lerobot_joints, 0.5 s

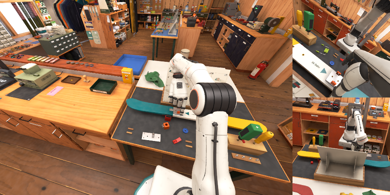R joints -20 38 68 -60 144 129, 560 140 139, 3 -11 -99, -96 -27 0, 84, tips 21 -8 177, 21 133 179, 9 62 105, -14 57 94, -30 56 84. Torso joints 472. Base. Camera 19 187 699, 66 25 -70, 36 -93 0
{"j1.pos": -19.9, "j2.pos": 37.9, "j3.pos": 68.5, "j4.pos": -59.9, "j5.pos": 144.3, "j6.pos": 129.1, "grip.pos": 62, "thumb_x.pos": 21.2, "thumb_y.pos": -7.9, "thumb_z.pos": 176.8, "index_x.pos": 21.1, "index_y.pos": 133.2, "index_z.pos": 179.2, "middle_x.pos": 9.0, "middle_y.pos": 61.9, "middle_z.pos": 105.3, "ring_x.pos": -14.0, "ring_y.pos": 56.7, "ring_z.pos": 93.8, "little_x.pos": -30.3, "little_y.pos": 55.6, "little_z.pos": 84.2, "t1.pos": 472.0, "forward.pos": 0.0, "left.pos": 0.0, "turn_left.pos": 0.0}

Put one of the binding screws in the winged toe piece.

{"j1.pos": -18.2, "j2.pos": 23.6, "j3.pos": 90.0, "j4.pos": -59.8, "j5.pos": 128.6, "j6.pos": 120.2, "grip.pos": 45, "thumb_x.pos": 21.4, "thumb_y.pos": 9.2, "thumb_z.pos": 177.0, "index_x.pos": 21.1, "index_y.pos": 115.0, "index_z.pos": 178.1, "middle_x.pos": 9.0, "middle_y.pos": 61.9, "middle_z.pos": 105.4, "ring_x.pos": -14.1, "ring_y.pos": 56.9, "ring_z.pos": 93.8, "little_x.pos": -29.9, "little_y.pos": 55.7, "little_z.pos": 83.6, "t1.pos": 472.0, "forward.pos": 0.1, "left.pos": -0.1, "turn_left.pos": 0.0}
